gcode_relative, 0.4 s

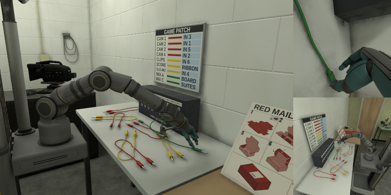R 613 -314 30, 20 -47 -86, 92 39 0, 16, tips 13 19 104, 12 59 105, 6 36 62. Base. Camera -19 -925 459, 50 83 -24, 86 -51 1

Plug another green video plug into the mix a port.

G91 G1 X1.2 Y-3.1 Z-11.0 A0.0 B0.0 C0.0 S6.5
M100 (thumb) 0.2 5.6 0.0
M100 (index) 0.1 -5.0 0.1
